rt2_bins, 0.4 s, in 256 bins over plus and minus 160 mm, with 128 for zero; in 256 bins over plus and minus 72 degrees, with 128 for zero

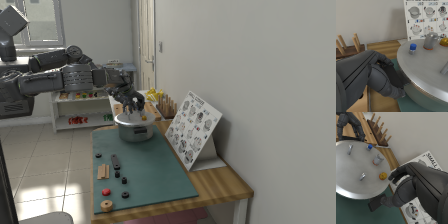R 572 -167 190, 1 0 -100, 92 40 1, 42, tips 13 12 105, 20 66 106, 6 67 105, -8 34 55, -18 33 50. L 615 59 92, -10 -64 -77, -99 16 0, 60, tips 13 -3 105, 17 -76 106, 3 -76 105, -11 -76 102, -23 -77 91. Base. Camera 184 -1386 624, 40 86 -33, 91 -42 0

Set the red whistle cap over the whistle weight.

0 88 69 119 129 128 130 121 128 128 128 128 128 128 128 128 128 128 128 128 128 128 128 128 128 128 128 128 128 111 128 128 128 128 128 128 129 129 129 128 128 128 128 128 128 128 128 128
